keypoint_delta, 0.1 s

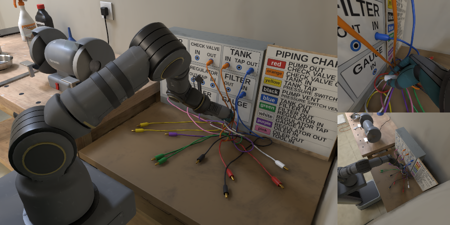R 194 488 780, 40 75 53, 80 0 -60, 2, tips 9 28 105, 16 48 105, 6 38 52. Base. Camera 550, 0 51 86, 100 1 0

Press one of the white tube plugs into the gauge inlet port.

R497504500513494499505494503t505523491i501481491m500500500
